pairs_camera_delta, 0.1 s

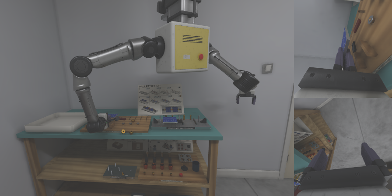R 793 35 1114, 4 98 20, 93 4 -37, 94. L -270 134 947, 10 -13 99, 4 99 13, 6. Base. Camera 1228, -4 -98 -20

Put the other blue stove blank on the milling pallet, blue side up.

R: position x=+0 y=+0 z=+0 rotation rx=-0.1 ry=+0.1 rz=+0.1 | L: position x=+57 y=-2 z=+0 rotation rx=+0.3 ry=+0.3 rz=-0.1 grip=-6 | base forward=+0 left=+0 turn_left=+0.0
